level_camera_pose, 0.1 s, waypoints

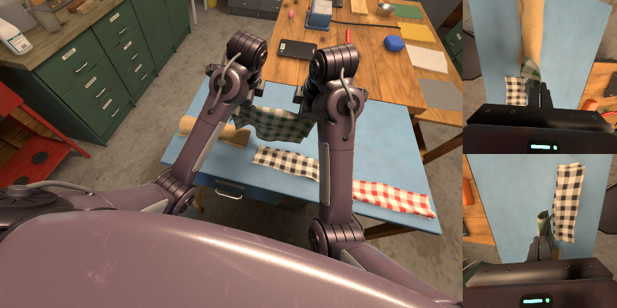R 211 419 390, 8 95 30, -25 31 -92, 2. L 49 420 435, 8 95 30, 25 -31 92, 2. Base. Camera 1517, 0 86 52, 100 0 0
R553605348508595530475531408002 L512605359508595530525469592002 B500500500

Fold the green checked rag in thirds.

R553605348508595529475530408000 L512605359508595529525470592000 B492527501
